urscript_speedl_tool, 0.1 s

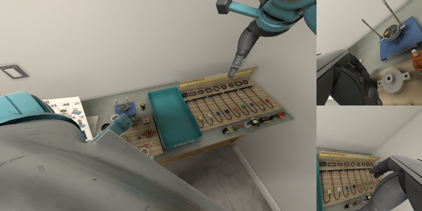R 225 204 310, 0 100 0, 55 0 84, 96, tips 15 -12 123, 21 106 124, 4 106 125. L -244 686 360, -11 99 -3, 68 6 -73, 12, tips 18 -28 107, 18 -66 108, 6 -44 74. Base. Camera 780, 0 79 61, 100 0 0

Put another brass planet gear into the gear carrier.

speedl(in_tool([0.000, 0.000, 0.000, 0.00, 0.00, 0.00]), a=5) # right
rq_move(0) # right
set_thumb([0.000, 0.000, 0.000]) # right
set_index([0.000, 0.000, 0.000]) # right
set_middle([0.000, 0.000, 0.000]) # right
speedl(in_tool([-0.165, 0.135, 0.073, -0.08, 0.13, -0.45]), a=5) # left
rq_move(222) # left
set_thumb([0.000, 0.000, 0.000]) # left
set_index([0.000, 0.000, 0.000]) # left
set_middle([0.000, 0.000, 0.000]) # left
set_base([0.000, 0.000, 0.00])
